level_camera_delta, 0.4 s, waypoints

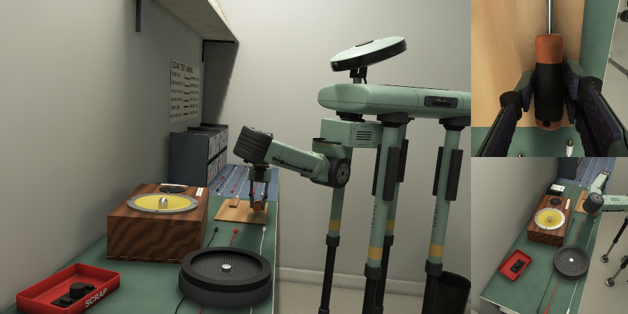R 113 409 1500, -1 100 -1, 99 1 -13, 32. Base. Camera 462, 1 15 99, 100 -7 0

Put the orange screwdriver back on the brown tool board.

R500524500501500500491 B500500500
